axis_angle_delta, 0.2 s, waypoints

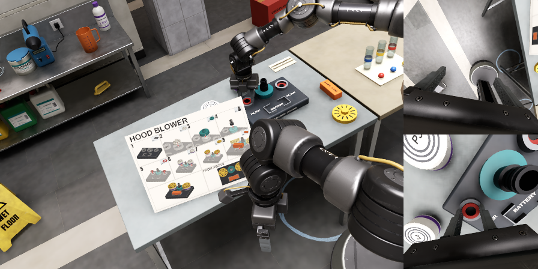R 660 -344 62, 0 0 -100, -100 0 0, 38. L 480 365 319, 0 0 -100, 0 -100 0, 110. Base. Camera 390 792 1100, 29 -64 -71, -96 -22 -19

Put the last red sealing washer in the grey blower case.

right position: 0.0 0.0 0.0; gripper: 5.3
left position: 0.0 0.0 0.0
base: 0.0 0.0 0.0
